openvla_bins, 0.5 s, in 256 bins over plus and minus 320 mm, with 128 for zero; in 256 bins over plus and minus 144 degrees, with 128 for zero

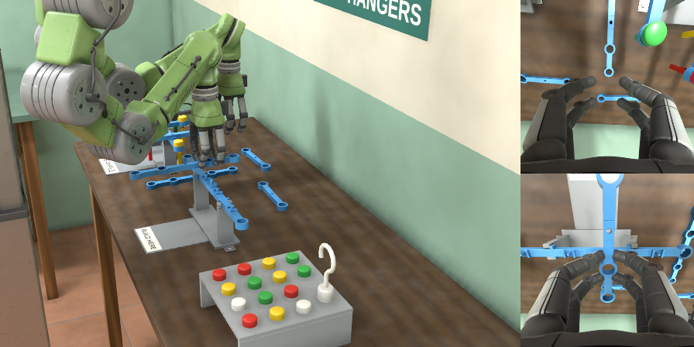R -120 -30 1535, 1 91 41, -41 -37 84, 6, tips 19 -9 144, 18 13 146, -18 12 145, -18 -10 144. L -80 -128 1789, 0 91 41, -42 -37 83, 32, tips 18 24 146, 18 -24 146, -18 -24 146, -18 24 146. Base. Camera 1584, 0 -91 -41

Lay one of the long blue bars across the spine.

126 132 130 128 128 128 0 128 128 128 128 128 128 128 128 128 128 128 128 128 128 128 128 128 128 65 128 128 128 128 128 128 128 128 128 128 128 128 128 128 128
